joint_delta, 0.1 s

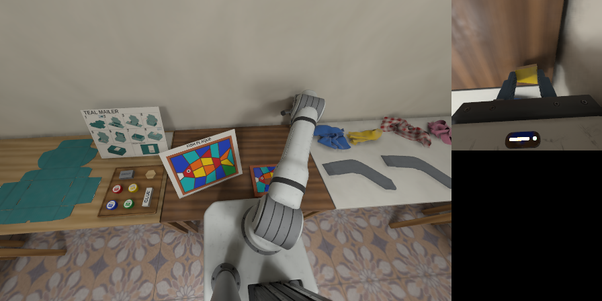R joints 28 74 52 -13 49 -111, 692 -387 39, 0 -20 -98, 100 1 0, 37. Torso joints 600. Base. Camera -5 144 819, 56 -4 -83, -8 -100 0

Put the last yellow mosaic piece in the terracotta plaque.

R498441589492472522496 B500500500
